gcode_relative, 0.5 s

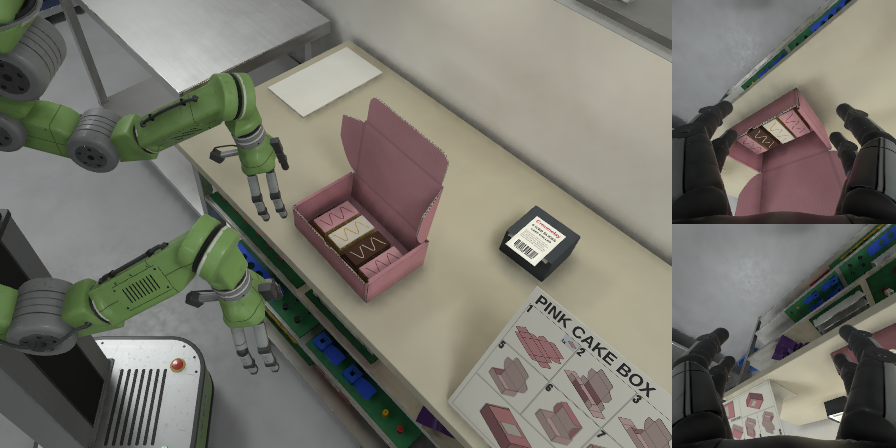R 490 -162 1047, 24 0 -97, 0 100 0, 120, tips 18 -68 147, 18 68 147, -18 68 147, -18 -68 147. L 490 159 1047, 24 0 -97, -1 100 0, 113, tips 19 65 147, 18 -64 147, -18 -64 147, -18 64 147. Base. Camera 585 -633 1958, 3 61 -79, 100 -1 2

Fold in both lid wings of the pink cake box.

T1 G91 G1 X0.8 Y-0.7 Z-0.5 A0.1 B0.0 C0.0 S120.6
T2 G91 G1 X0.8 Y-0.7 Z-0.3 A0.0 B0.0 C0.0 S113.1
M100 (base) 84.4 -120.2 17.5
